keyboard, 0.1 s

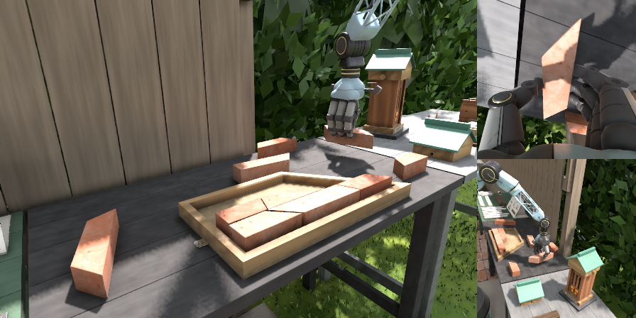R 373 260 1049, 1 100 0, -67 1 -74, 48, tips 0 -36 176, 30 35 178, 0 35 178, -30 35 178. Base. Camera 363, -1 33 95, 100 4 0

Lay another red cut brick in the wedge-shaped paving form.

> a11 r10 s21 i1 e8 l1 x15
